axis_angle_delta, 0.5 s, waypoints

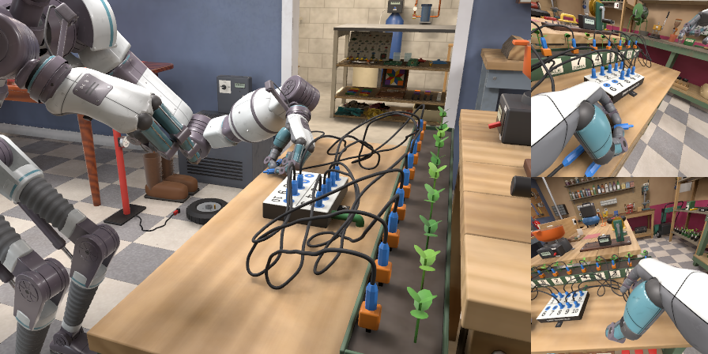R 702 -296 196, 17 62 -76, 97 -25 1, 50, tips 21 9 154, 21 106 155, 9 55 93. L 716 128 3, -37 -53 -76, -82 57 0, 0, tips 25 -42 133, 27 -68 135, 9 -54 86. Base. Camera 1084 -856 409, -35 86 -37, 93 37 0

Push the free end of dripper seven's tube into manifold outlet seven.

right position: 0.0 0.0 0.0; gripper: 5.0; thumb: 0.1 0.0 0.0; middle: 0.0 0.0 -0.1
left position: 0.0 0.0 2.3; rotation: -0.43 -0.89 0.17 0.1; gripper: 0.0; thumb: 0.0 -0.5 -0.2; index: 0.1 0.5 -0.2; middle: 0.0 -0.1 -0.6
base: 0.0 0.0 0.0
